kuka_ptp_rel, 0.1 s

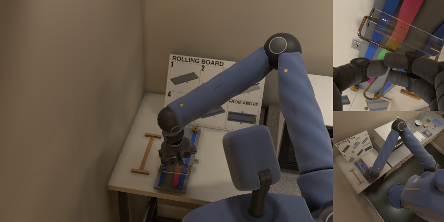R joints 121 0 -119 113 -68 -2 106, 699 108 64, 42 -14 -90, -2 99 -16, 0, tips 0 -13 160, 15 3 154, -15 10 161. Torso joints 635. Base. Camera -790 327 1527, 77 -9 -63, -12 -99 0

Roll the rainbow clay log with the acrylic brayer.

PTP_REL {A1 -0.19, A2 0.39, A3 -0.26, A4 -0.73, A5 0.17, A6 -0.03, A7 -1.07}
GRIP(0.3)
